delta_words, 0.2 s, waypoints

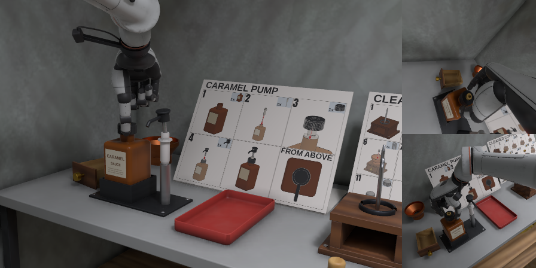R -173 218 1080, -1 100 -1, -11 1 99, 34, tips 21 28 177, 21 105 178, 9 62 103, -14 58 90, -30 55 82. Camera 400, 0 22 98, 100 -2 0

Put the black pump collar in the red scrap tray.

R right 0 cw 14 tipright 1 close 1t500500500i500499500m500500501r500500503l500500501
